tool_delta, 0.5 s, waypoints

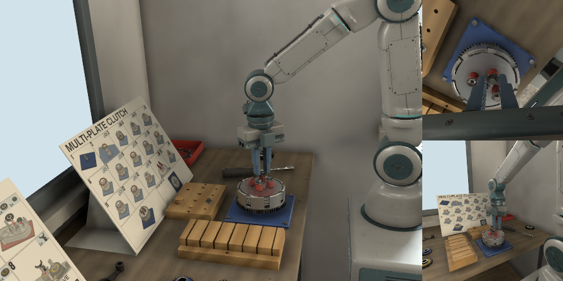R 107 472 1021, 1 100 -1, 92 -1 38, 18. Base. Camera 1402, -2 35 94, 100 6 0

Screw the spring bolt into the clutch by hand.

R500500500499501366500 B500500500
